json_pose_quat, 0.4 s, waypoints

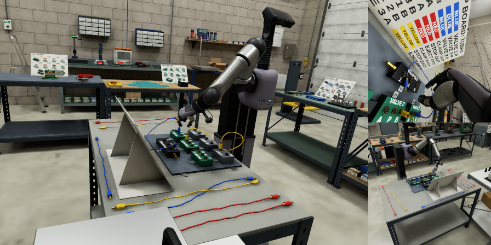R 204 -510 164, -49 22 -84, -41 -91 -1, 11, tips 12 23 105, 12 56 106, 6 36 63, -8 34 56. Base. Camera 1202 -959 503, -87 39 -29, 38 92 8
{"arm": {"position": [0.204, -0.510, 0.164], "rotation": [0.061, -0.939, 0.201, 0.272], "gripper": 0.011, "thumb": [0.012, 0.023, 0.105], "index": [0.012, 0.056, 0.106], "middle": [0.006, 0.036, 0.063], "ring": [-0.008, 0.034, 0.056]}, "base": [0.000, 0.000, 0.000]}

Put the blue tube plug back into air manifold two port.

{"arm": {"position": [0.163, -0.533, 0.143], "rotation": [0.188, -0.812, 0.394, 0.388], "thumb": [0.012, 0.022, 0.105], "index": [0.013, 0.056, 0.106], "middle": [0.006, 0.036, 0.062], "ring": [-0.008, 0.034, 0.055]}}
